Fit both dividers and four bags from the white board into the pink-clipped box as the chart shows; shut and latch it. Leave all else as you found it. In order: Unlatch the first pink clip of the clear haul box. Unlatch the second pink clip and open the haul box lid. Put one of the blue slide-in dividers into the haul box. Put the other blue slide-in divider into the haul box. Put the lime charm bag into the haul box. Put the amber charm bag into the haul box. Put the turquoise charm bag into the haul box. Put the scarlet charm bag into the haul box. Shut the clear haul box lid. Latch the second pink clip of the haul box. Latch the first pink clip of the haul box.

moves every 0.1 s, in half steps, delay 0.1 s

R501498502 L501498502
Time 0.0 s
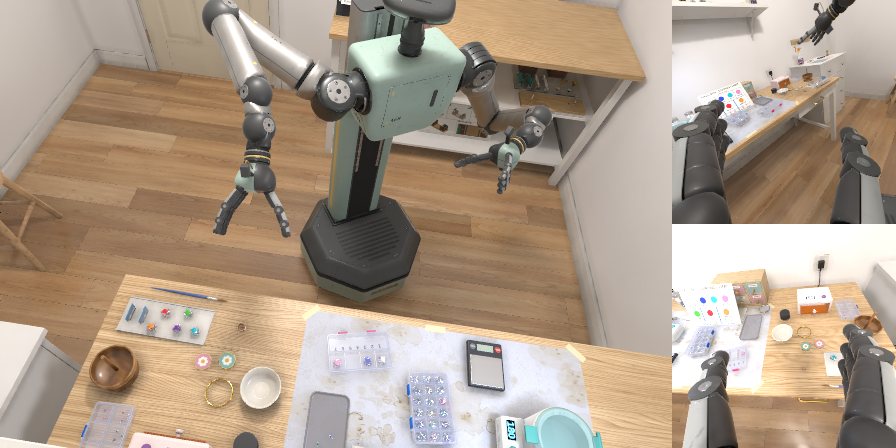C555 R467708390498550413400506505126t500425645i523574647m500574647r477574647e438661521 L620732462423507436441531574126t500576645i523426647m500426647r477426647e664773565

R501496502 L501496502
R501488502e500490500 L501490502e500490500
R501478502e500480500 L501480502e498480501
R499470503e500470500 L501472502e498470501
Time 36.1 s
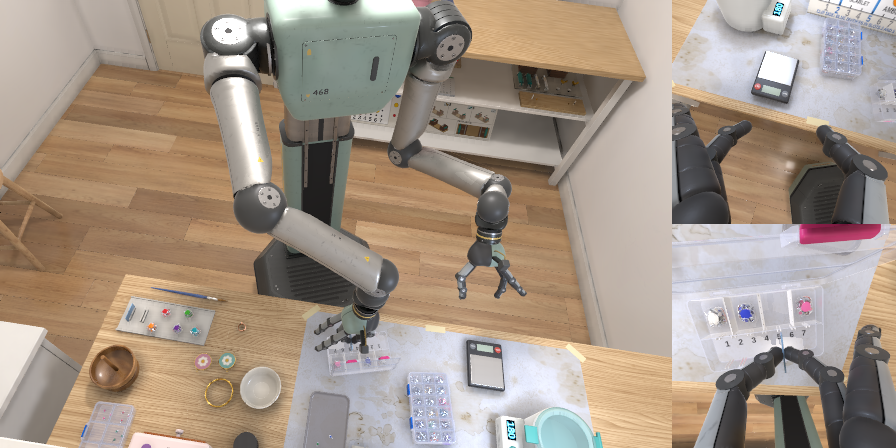C555 R528775352489599487401487491000t500491645i523589640m500506647r477587641e475666375 L613753376503580440400499493075t500548645i523398630m500455646r477398630e564726475

hold
hold
R498500501
R501502502499498498500
R502504504
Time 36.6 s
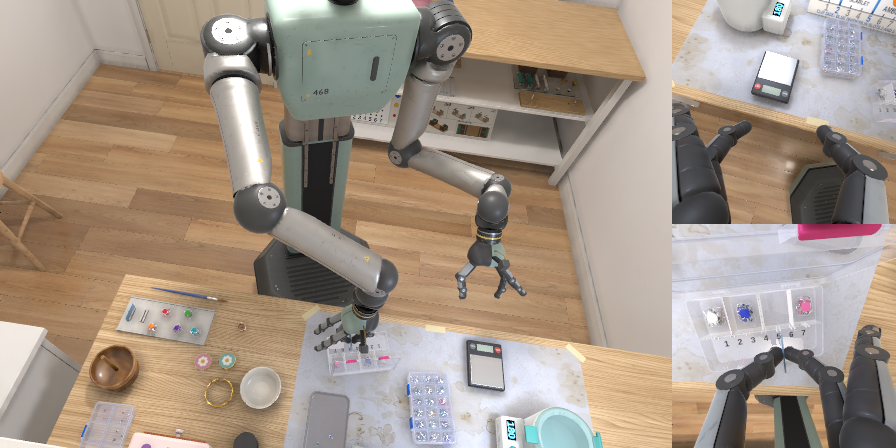C555 R528776352489599487401487491000t500491645i523589640m500506647r477587641e475666375 L613753376503580440400499493075t500548645i523398630m500455646r477398630e564726475

R499504503
R498504501
R496502502
R498502501
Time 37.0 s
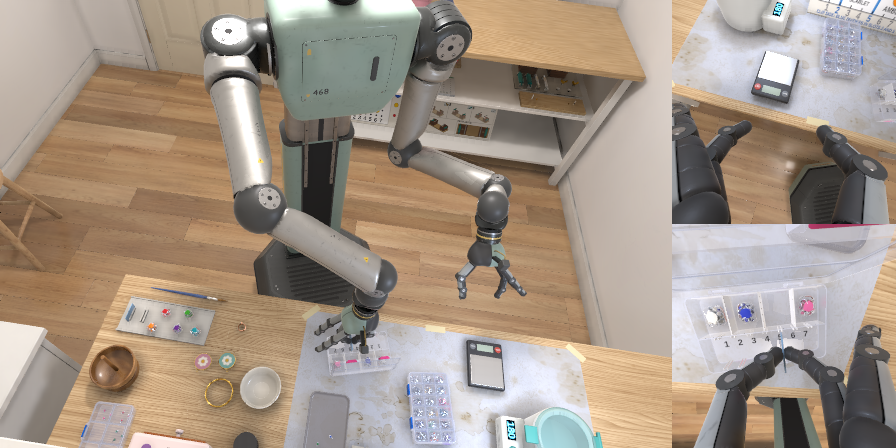C555 R528777352489599487401488490000t500491645i523589640m500506647r477587641e475667375 L613753376503580440400499493075t500548645i523398630m500455646r477398630e564726475

R500502500
hold
R499500498497500499500
R499502498493500499500
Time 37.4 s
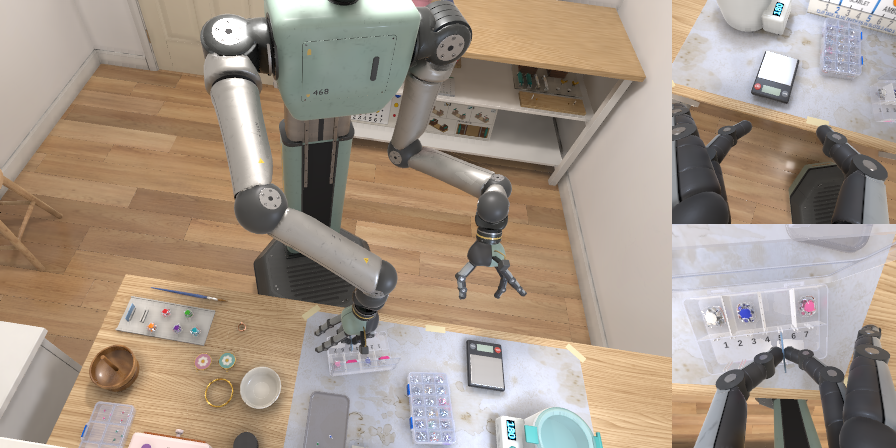C555 R528778352489599487401488490000t500491645i523589640m500506647r477587641e476667376 L613753376503580440400499493075t500548645i523398630m500455646r477398630e564726475

R496504502488498499500
R497506506486498498500
R497506508483498498500
R499504507486498498500
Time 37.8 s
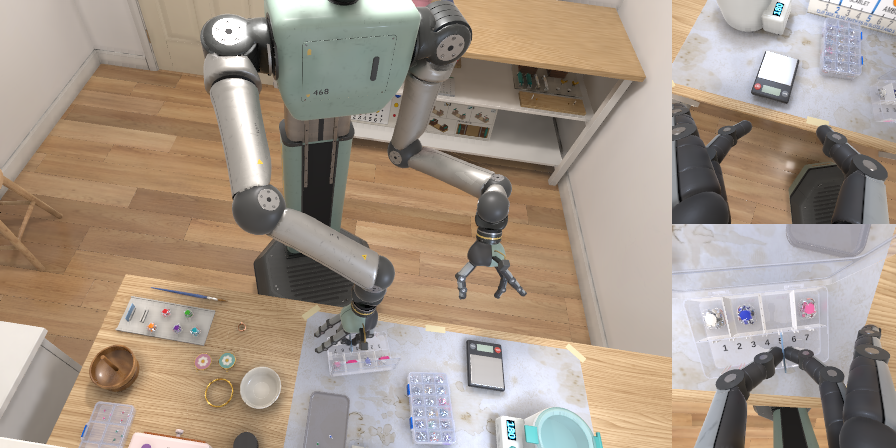C555 R528779352490597478401488490000t500491645i523589640m500506647r477587641e474668375 L613753376503580440400499493075t500548645i523398630m500455646r477398630e564726475

R497502504
R499500503497500499500
R498498501
hold
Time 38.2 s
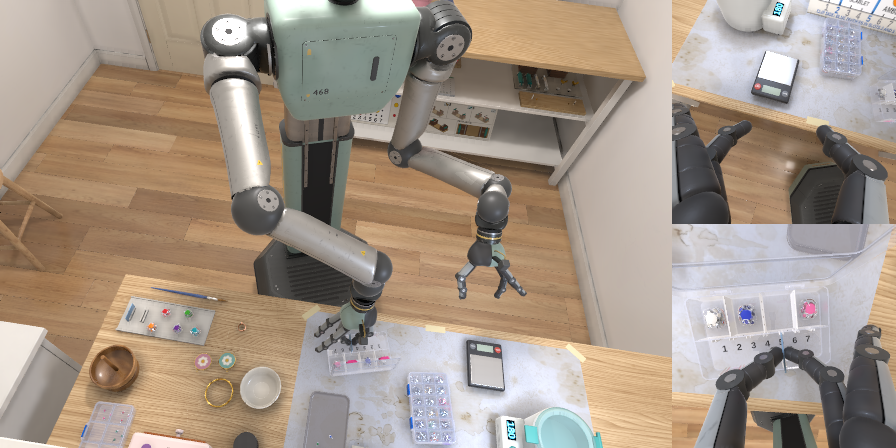C555 R528780353491596473401488490000t500491645i523589640m500506647r477587641e474668376 L613753376503580440400499493075t500548645i523398630m500455646r477398630e564726475

hold
hold
R499506503501500506500
R499514503499500512500
R502518504498500514500
